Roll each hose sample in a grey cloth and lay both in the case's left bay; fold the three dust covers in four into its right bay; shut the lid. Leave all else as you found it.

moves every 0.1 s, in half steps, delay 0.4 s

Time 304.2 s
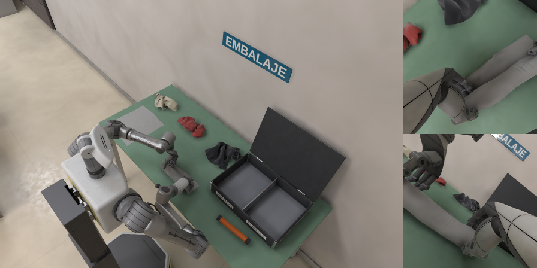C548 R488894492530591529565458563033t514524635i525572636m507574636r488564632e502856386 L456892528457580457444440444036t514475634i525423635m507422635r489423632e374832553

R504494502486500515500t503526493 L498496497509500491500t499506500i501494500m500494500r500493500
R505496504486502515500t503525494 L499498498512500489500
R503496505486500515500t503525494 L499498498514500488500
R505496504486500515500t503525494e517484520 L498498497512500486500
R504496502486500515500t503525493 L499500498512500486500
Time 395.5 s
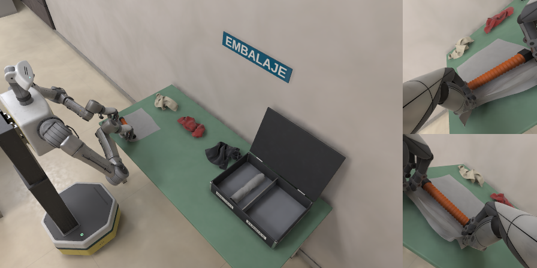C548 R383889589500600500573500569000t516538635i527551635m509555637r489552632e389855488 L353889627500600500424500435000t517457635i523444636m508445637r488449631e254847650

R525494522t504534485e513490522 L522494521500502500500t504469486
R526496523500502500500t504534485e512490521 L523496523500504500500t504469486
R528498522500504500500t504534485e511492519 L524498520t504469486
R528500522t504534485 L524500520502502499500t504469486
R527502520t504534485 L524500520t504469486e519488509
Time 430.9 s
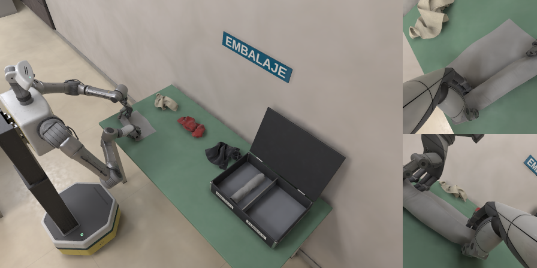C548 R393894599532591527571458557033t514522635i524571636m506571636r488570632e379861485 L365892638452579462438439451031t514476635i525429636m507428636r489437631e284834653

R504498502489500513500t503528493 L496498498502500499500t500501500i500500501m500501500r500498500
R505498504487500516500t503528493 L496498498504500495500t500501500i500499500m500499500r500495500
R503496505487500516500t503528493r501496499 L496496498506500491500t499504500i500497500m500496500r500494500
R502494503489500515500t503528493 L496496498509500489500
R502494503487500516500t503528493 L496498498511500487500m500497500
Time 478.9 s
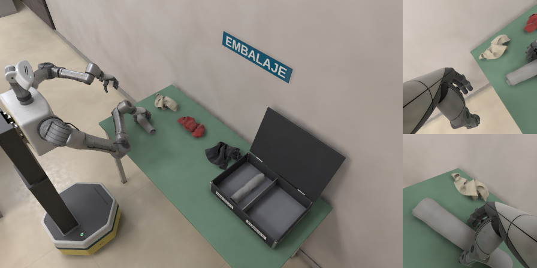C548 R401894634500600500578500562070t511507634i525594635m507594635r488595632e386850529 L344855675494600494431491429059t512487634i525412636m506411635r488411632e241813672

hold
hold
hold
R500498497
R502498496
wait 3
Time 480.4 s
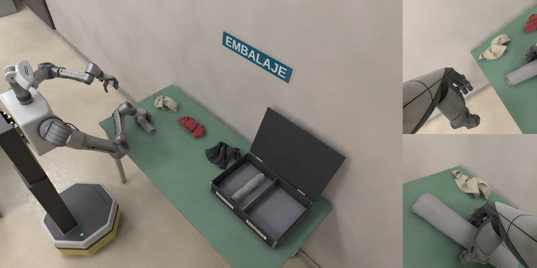C548 R401896634500600500578500562062t512512634i525590635m507590635r488591632e385850529 L344855675494600494430491429059t512487634i525412636m506411635r488411632e241813672

Rt501508501i500488500m500489500r500489500
Rt501508501i500495500r500494500
Ri499493499m500494499r500494499
Rt501508498m500497499r500493499
Rt502517495i499488497m500493498r500490499
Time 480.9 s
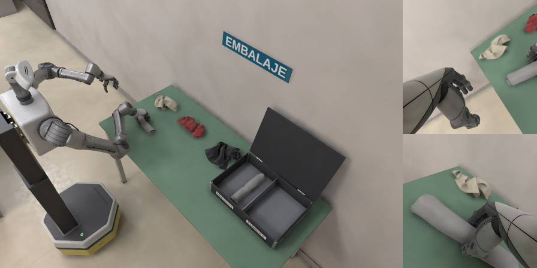C548 R401896634500600500578500562031t515526634i525573636m507573636r488574632e385850529 L344855675494600494430491429059t512487634i525412636m506411635r488411632e241813672

Rt503527492i498483495m500491497
Rt503530491i498483495m500491497r501495498
Rt503530492r501493498
Rt503529492
Rt503529492m499492497r500494498
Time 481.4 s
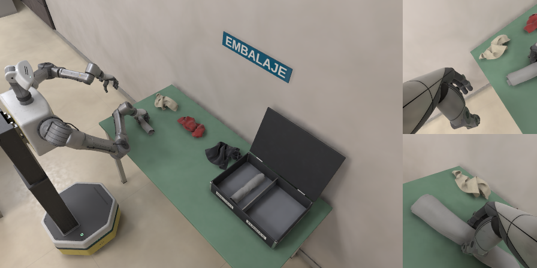C548 R401896634500600500578500562028t514525635i525569636m507568636r488567632e385850529 L344855675494600494430491429059t512487634i525412636m506411635r488411632e241813672

Rt503529492
Rt503529492r500494498
Rt503529492
Rt503529492
Rt503529492
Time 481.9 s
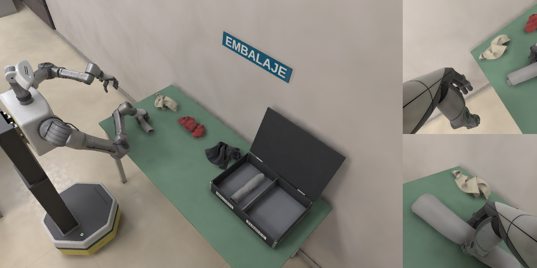C548 R401896634500600500578500562026t514525635i525568636m507568636r489567632e385850529 L344855675494600494431491429059t512487634i525412636m506411635r488411632e241813672

Rt503529492
Rt503529492
Rt503529492
Rt503529492
Rt503529492
Rt503529492
Rt503529492
R499494498t503529492
R498486497t503529492
R498478497t503529492
R499476498t503528492
R501466494t503528492
R505450487t503528492e520484498
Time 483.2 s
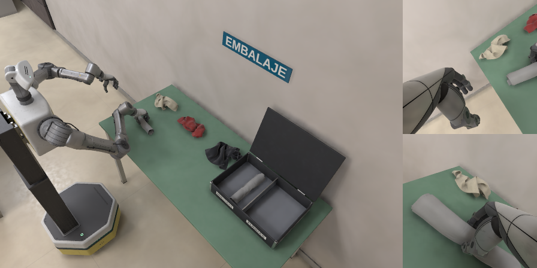C548 R401895634500600500578500562026t514526635i525568636m506568636r489567632e385850529 L344855675494600494430491429059t512487634i525412636m506411635r488411632e241813672

R511438480t503528492e525480494
R511436480t503528492e522482497
R515438472500502500500t503528492e522484489
R524444458500504500500t503528492e525486477
R532450448498506501500t503528492e527488469
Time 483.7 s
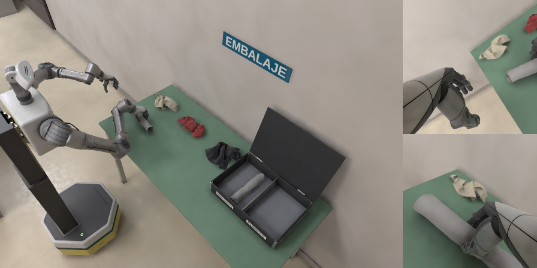C548 R401886633500600500578500562026t514526635i525568636m506568636r489567632e389847528 L344855675494600494430491429059t512487634i525412636m506411635r488411632e241813672

R536452443498506501500t503528492e526488467
R536450443500506500500t503528492e526486467
R534450444500506500500t503528492e526484467
R534450444498508501500t503528492
R535450446497508500500t503528492
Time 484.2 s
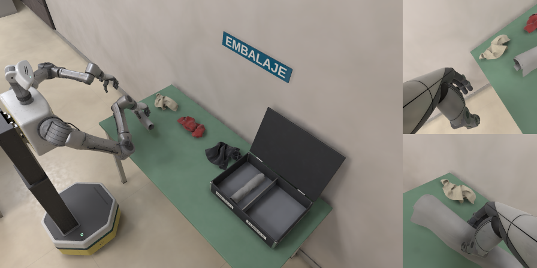C548 R408871623500600500580500560026t514526635i525568636m506568636r489567632e396844520 L344855675494600494430491429059t512487634i525412636m506411635r488411632e241813672

R527462459t503528492
R512482479500502500500t503528492
R501494494t503528492
Rt503528492
Rt503528492
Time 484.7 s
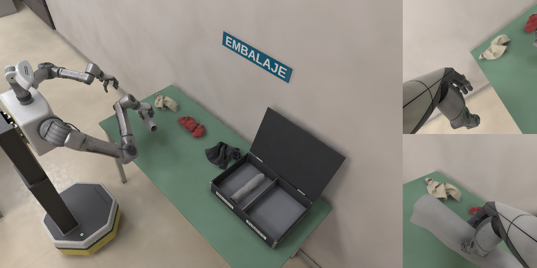C548 R417858608500600500584500555026t514526635i525568636m506568636r489567633e402840511 L344855675494600494431491429059t512487634i525412636m506411635r488411632e241813672

Rt503528492
Rt503528492
Rt503528492
Rt503528492
Rt503528492
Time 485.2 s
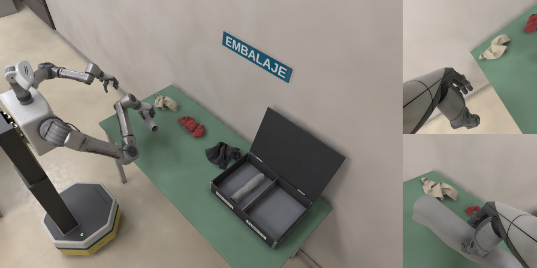C548 R418857607500600500584500554026t514526635i525568636m506568636r489567633e402840511 L344855675494600494431491429059t512487634i525412636m506411635r488411632e241813672

Rt503528492
Rt503528492
Rt503528492
Rt503528492
Rt503528492 B500498500
Rt503528492 B500497500
Rt503528492 B501496500
Rt503528492 B501494500
Rt503528492 B501493500
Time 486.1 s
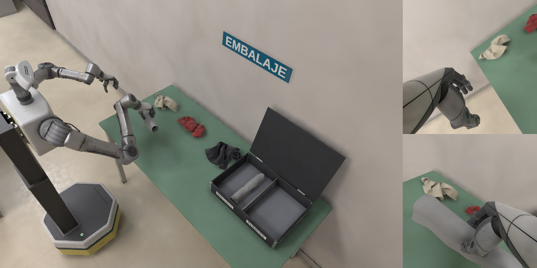C548 R418857607500600500584500554026t514526635i525568636m506568636r489567633e402840511 L344855675494600494430491429059t512487634i525412636m506411635r488411632e241813671

Rt503528492 B500492500
Rt503528492 B500491500
Rt503528492 L498496497 B501491500
Rt503528492 B501491500
Rt503528492 B501490500
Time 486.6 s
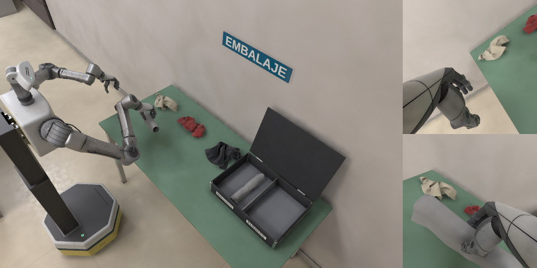C548 R420857605500600500584500554026t514526635i525568636m506568636r489567633e405840509 L346855673494600494431491429059t512487634i525412636m506411635r488411632e244813669

Rt503528492 B501489500
Rt503528492 B501490500
Rt503528492 B501490500
Rt503528492 B501490500
Rt503528492 B501491500
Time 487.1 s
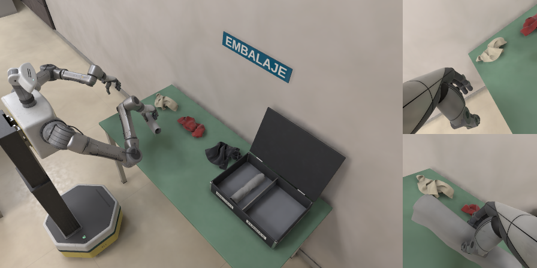C548 R424857602500600500584500554026t514526635i525568636m506568636r489567633e409840505 L350855670494600494431491429059t512487634i525412636m506411635r488411632e247813666

Rt503528492 B501492500
Rt503528492 B501493500
Rt503528492 B500494500
Rt503528492 B500495500
Rt503528492 B500496500
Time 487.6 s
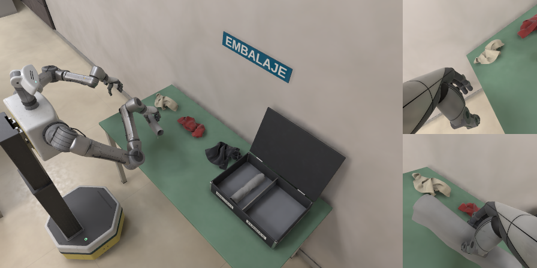C548 R428857598500600500584500554026t514526635i525568636m506568636r489567633e412840502 L354855666494600494431491429059t512487634i525412636m506411635r488411632e251813662

Rt503528492 B501497500
Rt503528492
Rt503528492
Rt503528492 B500499500
Rt503528492 B500497500
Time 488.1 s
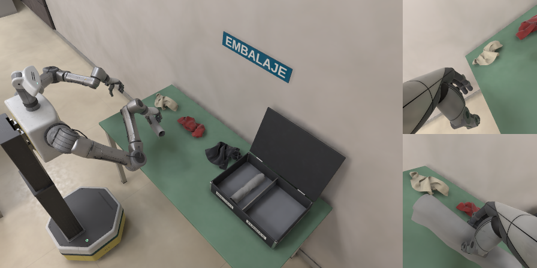C548 R430857596500600500584500554026t514526635i525568636m506568636r489567633e414840500 L356855664494600494431491429059t512487634i525412636m506411635r488411632e253813661

Rt503528492 B500495500
Rt503528492 B500494500
Rt503528492 B501493500
Rt503528492 B501492501
Rt503528492 B501492501
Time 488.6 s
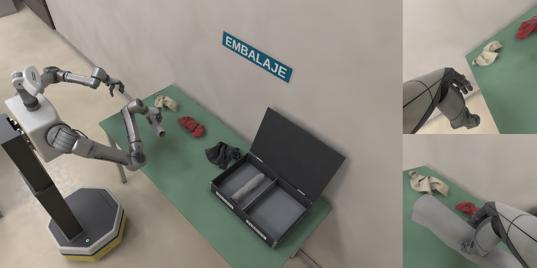C548 R431856596500600500584500554026t514526635i525568636m506568636r489567633e415840499 L357855664494600494430491429059t512487634i525412636m506411635r488411632e254813660

Rt503528492 B501491500
Rt503528492 B501490499
Rt503528492 B501490500
Rt503528492 B501490500
Rt503528492 B501490500
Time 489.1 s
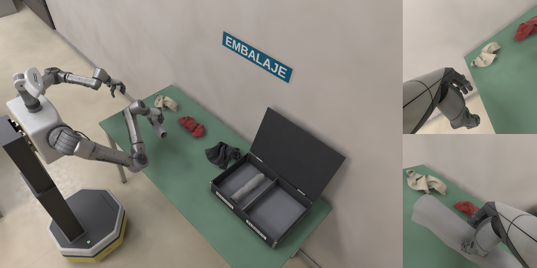C548 R434857593500600500584500554026t514526635i525568636m506568636r489567633e419840496 L360855661494600494431491429059t512487634i525412636m506411635r488411632e257813657

Rt503528492 B501490500
Rt503528492 B501490500
Rt503528492 B500491500
Rt503528492 B500492500
Rt503528492 B501493500
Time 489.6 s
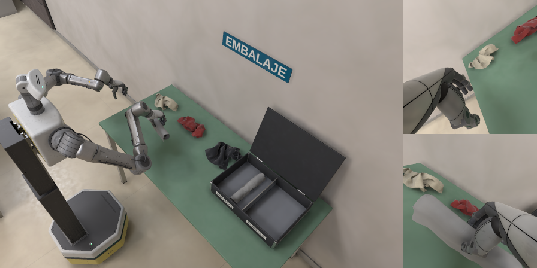C548 R439857589500600500584500554026t514526635i525568636m506568636r489567633e423840493 L364855657494600494431491429059t512487634i525412636m506411635r488411632e262813653

Rt503528492 B501495500
Rt503528492 B500496500
Rt503528492 B500497500
Rt503528492 B500498500
Rt503528492
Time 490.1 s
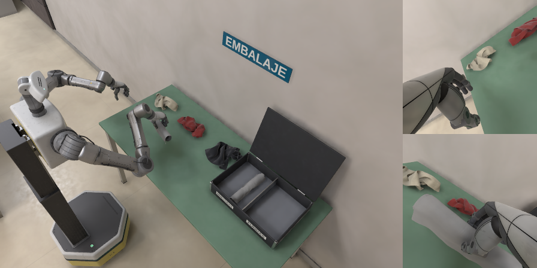C548 R442856586500600500584500554026t514526635i525568636m506568636r489567633e426840490 L368855654494600494431491429059t512487634i525412636m506411635r488411632e265813650

Rt503528492 B500499500
Rt503528492 B501498500
Rt503528492 B501496501
Rt503528492 B501494501
Rt503528492 B500493500
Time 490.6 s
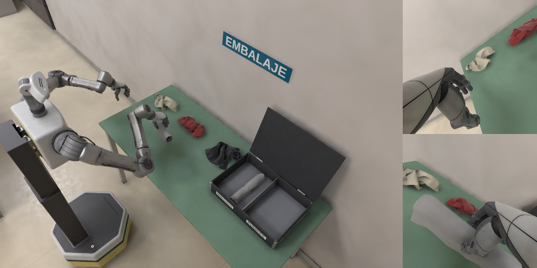C548 R443857585500600500584500554026t514526635i525568636m506568636r489567633e427840489 L369855653494600494431491429059t512487634i525412636m506411635r488411632e265813650

Rt503528492 B500493499
Rt503528492 B501492500
Rt503528492 L499498498 B501491500
Rt503528492 B501491500
Rt503528492 B501490500
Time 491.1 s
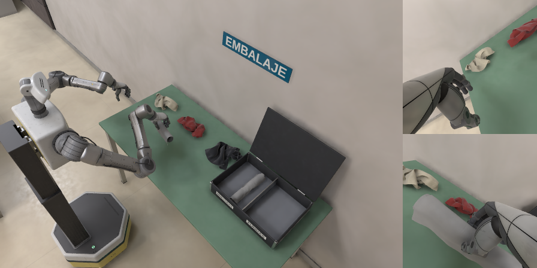C548 R445857584500600500584500554026t514526635i525568636m506568636r489567633e429840487 L371855652494600494431491429059t512487634i525412636m506411635r488411632e268813648

Rt503528492 B501490500
Rt503528492 B501490500
Rt503528492 B501490500
Rt503528492 B501490500
Rt503528492 B501491500
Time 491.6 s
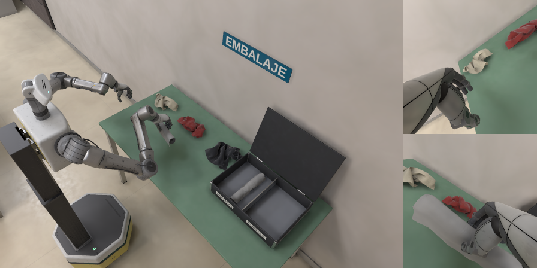C548 R449857580500600500584500554026t515526635i525568636m506568636r489567633e433840484 L374855648494600494431491429059t512487634i525412636m506411635r488411632e272813644

Rt503528492 B501492500
Rt503528492 B500493500
Rt503528492 B500494500
Rt503528492 B501495500
Rt503528492 B501496500
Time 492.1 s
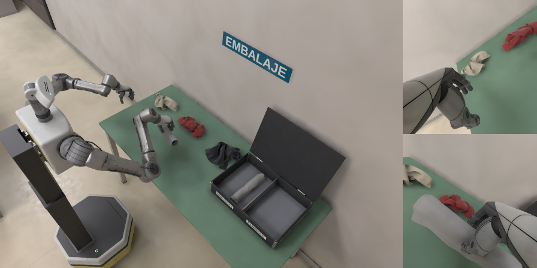C548 R453857577500600500584500554026t515526635i525568636m506568636r489567633e437840480 L378855645494600494431491429059t512487634i525412636m506411635r488411632e276813641

Rt503528492 B500497500
Rt503528492
Rt503528492
Rt503528492 B500499500
Rt503528492 B500497500
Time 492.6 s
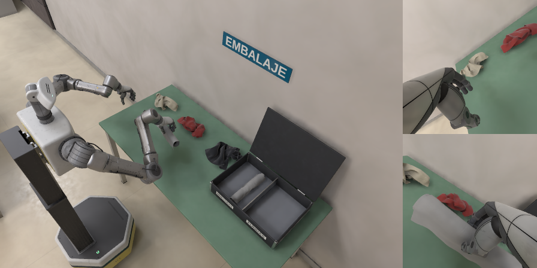C548 R455857575500600500584500554026t515526635i525568636m506568636r489567633e439840479 L381855643494600494431491429059t512487634i525412636m506411635r488411632e277813639

Rt503528492 B501495501
Rt503528492 B501494500
Rt503528492 B501493500
Rt503528492 B501492500
Rt503528492 B501491500
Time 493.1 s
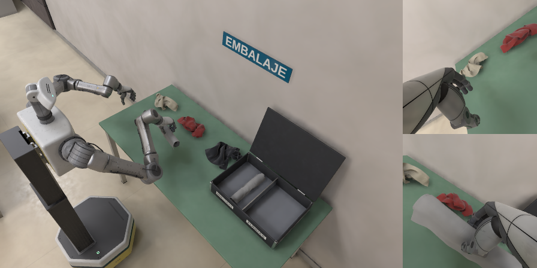C548 R455857574500600500584500554026t515526635i525568636m506568636r489567633e440840478 L381855642494600494431491429059t512487634i525412636m506411635r488411632e278813638

Rt503528492 B500490500
Rt503528492 B501490500
Rt503528492 B501490500
Rt503528492 B501490500
Rt503528492 B501490500
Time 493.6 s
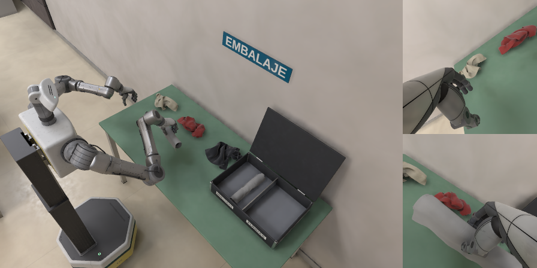C548 R459857571500600500584500554026t515526635i525568636m506568636r489567633e443840475 L385855639494600494431491429059t512487634i525412636m506411635r488411632e282813635

Rt503528492 B501490500
Rt503528492 B501491500
Rt503528492 B501492500
Rt503528492 B501492500
Rt503528492 B500493500
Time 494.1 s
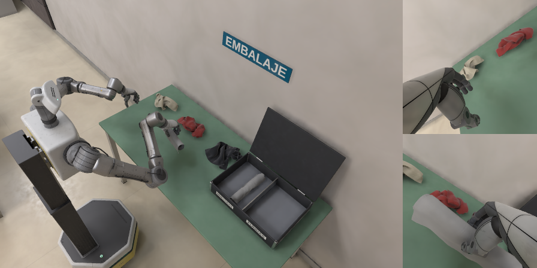C548 R463857568500600500584500554026t515526635i525568636m506568636r489567633e447840471 L389855636494600494431491428059t512487634i525412636m506411635r488411632e286813631

Rt503528492 B500494500
Rt503528492 B500496500
Rt503528492 B501497500
Rt503528492
Rt503528492
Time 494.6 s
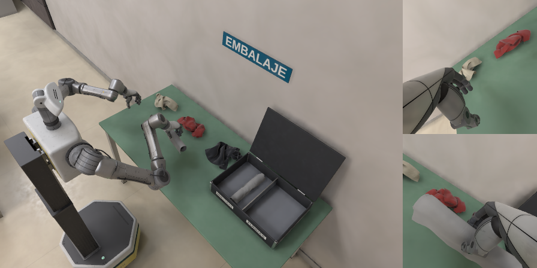C548 R466857565500600500584500554026t515526635i525568636m506568636r489567633e450840468 L392855633494600494431491428059t512487634i525412636m506411635r488411632e289813629

Rt503528492 B500499500
Rt503528492 B500497500
Rt503528492 B500496501
Rt503528492 B500495501
Rt503528492 B501493500
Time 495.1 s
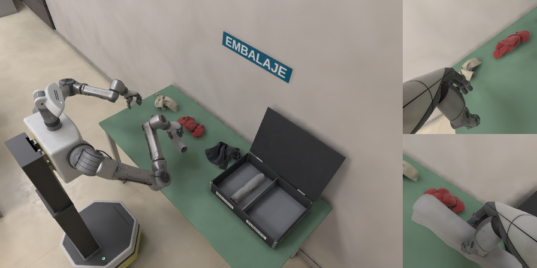C548 R467857564500600500584500554026t515526635i525568636m506568636r489567633e451840468 L393855632494600494431491429059t512487634i525412636m506411635r488411632e290813628

Rt503528492 B501492500
Rt503528492 B501492500
Rt503528492 B501491500
Rt503528492 B501490500
Rt503528492 B501490500
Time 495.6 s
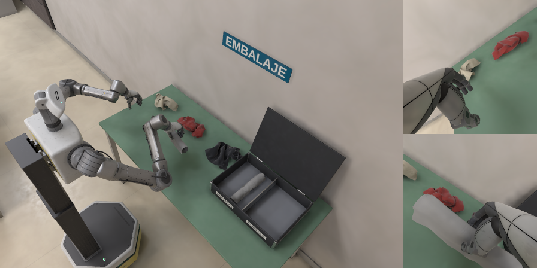C548 R469857562500600500584500554026t515526635i525568636m506568636r489567633e454840466 L395855630494600494431491428059t512487634i525412636m506411635r488411632e292813626

Rt503528492 B501490500
Rt503528492 B501490500
Rt503528492 B500490500
Rt503528492 B500490500
Rt503528492 B501491500
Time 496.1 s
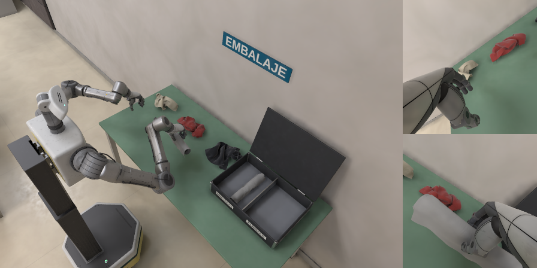C548 R473857559500600500584500554026t515526635i525568636m506568636r489567633e458840462 L399855627494600494431491428059t512487634i525412636m506411635r488411632e296813622

Rt503528492 B501492500
Rt503528492 B501493500
R499498498t503528492 B501494500
Rt503528492 B500496500
Rt503528492 B500497500
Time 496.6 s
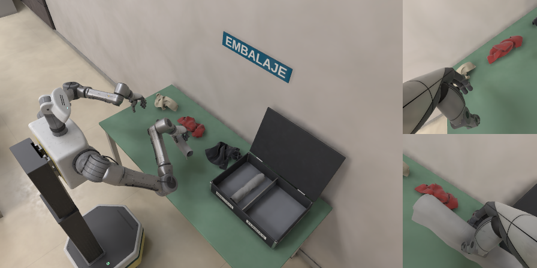C548 R477856555500600500584500554026t515526635i525568636m506568636r489567633e461840459 L403855623494600494431491428059t512487634i525412636m506411635r488411632e300813619

Rt503528492
Rt503528492
Rt503528492 B500499500
Rt503528492 B500497500
Rt503528492 B500496500
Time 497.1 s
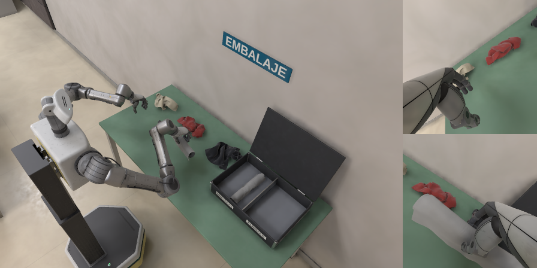C548 R479857553500600500584500554026t515526635i525568636m506568636r489567633e463840457 L404855621494600494431491428059t512487634i525412636m506411635r488411632e301813618

Rt503528492 B501495500
Rt503528492 B501494500
Rt503528492 B501492500
Rt503528492 B501491500
Rt503528492 B501491500
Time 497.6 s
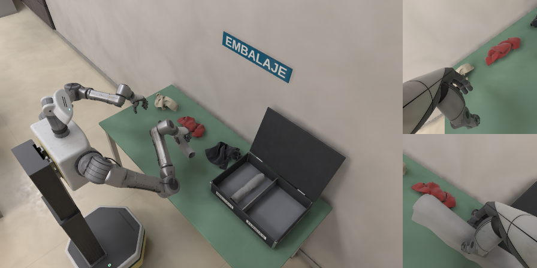C548 R480857553500600500584500554026t515526635i525568636m506568636r489567633e464840456 L405855621494600494431491428059t512487634i525412636m506411635r488411632e303813616

Rt503528492 B500491500
Rt503528492 B501490500
Rt503528492 B501490500
Rt503528492 B501490500
Rt503528492 B501490500
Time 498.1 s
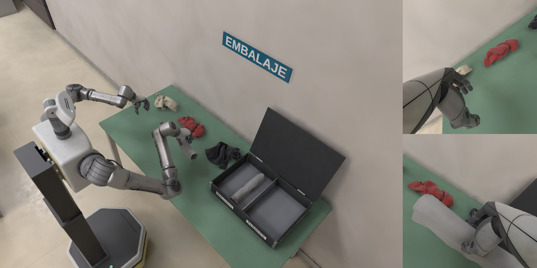C548 R483857550500600500584500554026t515526635i525568636m506568636r489567633e468840453 L409855618494600494431491428059t512487634i525412636m506411635r488411632e306813613

Rt503528492 B501490500
Rt503528492 B501491500
Rt503528492 B501492500
Rt503528492 B501493500
Rt503528492 B500494500
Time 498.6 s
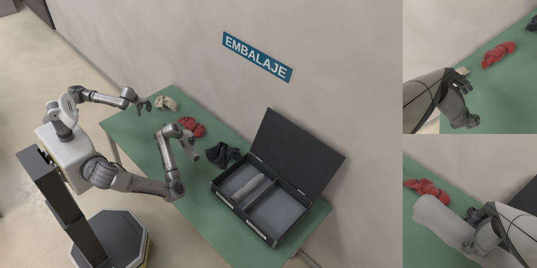C548 R487857546500600500584500554026t515526635i525568636m506568636r489567633e472840450 L413855614494600494431491428059t512487634i525412636m506411635r488411632e310813610

Rt503528492 B500495500
Rt503528492 B500496500
Rt503528492
Rt503528492
Rt503528492 B500499500
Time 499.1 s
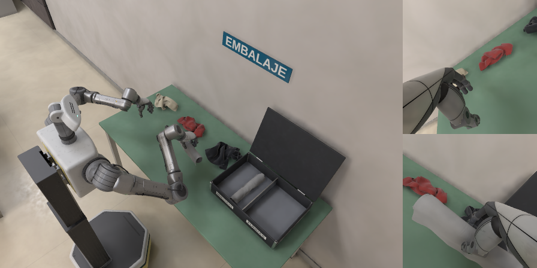C548 R490857543500600500584500554026t515526635i525568636m506568636r489567633e475840447 L416855611494600494431491428059t512487634i525412636m506411635r488411632e313813607

Rt503528492 B501498500
Rt503528492 B501496500
Rt503528492 B500495500
Rt503528492 B500494501
Rt503528492 B501493500
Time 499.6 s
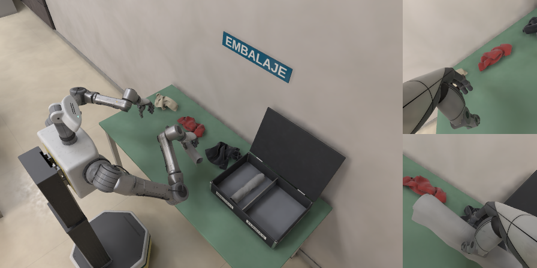C548 R491857543500600500584500554026t515526635i525568636m506568636r489567633e475840447 L417855611494600494431491428059t512487634i525412636m506411635r488411632e314813607

Rt503528492 B501492500
Rt503528492 B501491500
Rt503528492 B501491500
Rt503528492 B501490500
Rt503528492 B501490500
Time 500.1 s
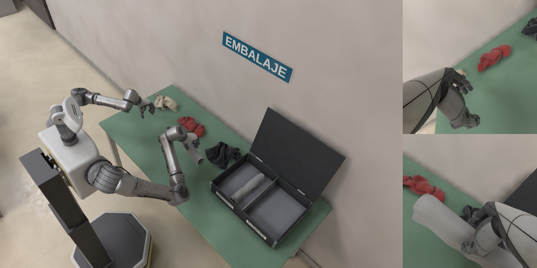C548 R493856541500600500584500554026t515526635i525568636m506568636r489567633e478840444 L419855609494600494431491428059t512487634i525412636m506411635r488411632e316813604

Rt503528492 B501490500
Rt503528492 B501490500
Rt503528492 B501490500
Rt503528492 B501491500
Rt503528492 B501491500
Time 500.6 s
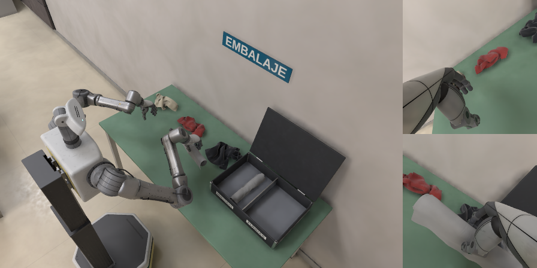C548 R498857537500600500584500555026t515526635i525568636m506568636r489567633e482840441 L423855605494600494431491428059t512487634i525412636m506411635r488411632e320813601

Rt503528492 B500492500
Rt503528492 B500493500
Rt503528492 B501495500
Rt503528492 B501496500
Rt503528492 B500497500
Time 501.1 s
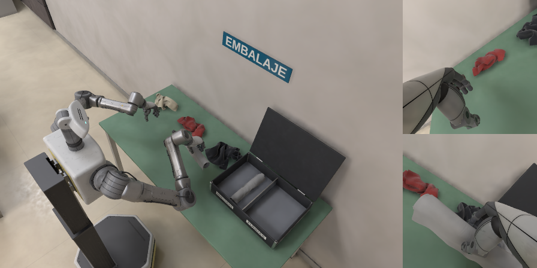C548 R501857534500600500584500555026t515526635i525568636m506568636r489567633e486840437 L427855602494600494431491428059t512487634i525412636m506411635r488411632e324813597

Rt503528492
Rt503528492
Rt503528492 B500499500
Rt503528492 B500497500
Rt503528492 B501496500
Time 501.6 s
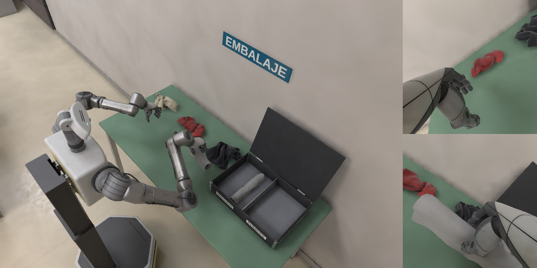C548 R503857532500600500584500555026t515526635i525568636m506568636r489567633e487840436 L429855600494600494431491428059t512487634i525412636m506411635r488411632e326813596

Rt503528492 B501495500
Rt503528492 B501493500
Rt503528492 B500492500
Rt503528492 B500492500
Rt503528492 B501491500
